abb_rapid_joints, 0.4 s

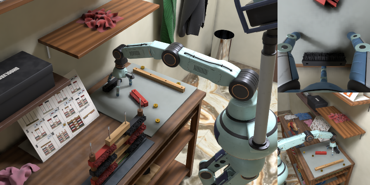R joints 25 71 35 4 63 -59, 643 -304 33, 9 -4 -100, 83 55 5, 137, tips 0 -75 147, 65 37 147, -69 40 147. Torso joints 285. Base. Camera 287 1344 1289, 11 -78 -61, -99 -14 -1
MoveAbsJ [24.5,70.5,34.7,3.5,62.6,-59.0], vmax, fine, tool0;
g_MoveTo 137.1;
Set_thumb [0.0,-75.2,147.0];
Set_index [65.1,37.3,147.2];
Set_middle [-68.6,40.1,146.6];
Set_torso [284.7];
Set_base [0.0,0.0,0.0];

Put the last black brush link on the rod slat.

MoveAbsJ [24.4,68.1,39.9,3.3,62.6,-58.9], vmax, fine, tool0;
g_MoveTo 127.0;
Set_thumb [0.0,-72.7,147.6];
Set_index [60.2,34.5,147.8];
Set_middle [-64.3,37.4,148.1];
